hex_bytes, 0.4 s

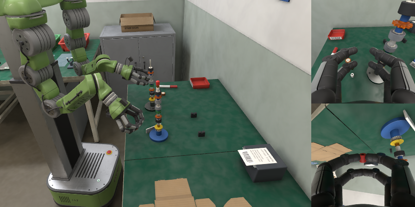R -79 553 663, 68 67 -29, 39 0 92, 7, tips 18 -11 130, 18 12 130, -18 5 129, -18 -5 130. L -59 528 1060, 93 38 -4, -4 0 -100, 25, tips 18 21 147, 18 -20 146, -18 -21 147, -18 21 147. Base. Camera 678, -1 55 84, 100 2 0

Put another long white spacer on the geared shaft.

800800800800800800FFF80080080080080080080080080080080080053766E9EF8918047D9D128007EB7FA8008147FD8008227FA8007DB7FA800800800
